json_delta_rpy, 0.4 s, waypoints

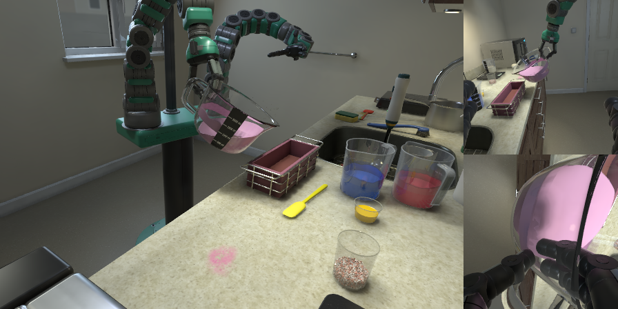R 649 -316 373, 37 -11 -92, 87 39 30, 4, tips 0 -13 144, 12 6 145, -12 9 146. L 477 243 450, 33 -94 -7, -94 -32 -15, 126, tips 0 75 145, 12 -74 147, -12 -74 147. Camera 1279 -813 548, -66 63 -40, 67 74 5

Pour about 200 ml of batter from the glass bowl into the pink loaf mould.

{"right": {"position": {"x": 1.9, "y": -7.7, "z": 4.6}, "rotation": {"roll": -0.7, "pitch": -0.8, "yaw": -0.5}, "grip": 0.00, "thumb": {"thumb_x": 0.0, "thumb_y": 30.3, "thumb_z": -17.4}, "index": {"index_x": 0.0, "index_y": -18.1, "index_z": -10.4}, "middle": {"middle_x": 0.0, "middle_y": -20.8, "middle_z": -11.6}}, "left": {"position": {"x": -0.2, "y": 0.3, "z": 0.1}}}
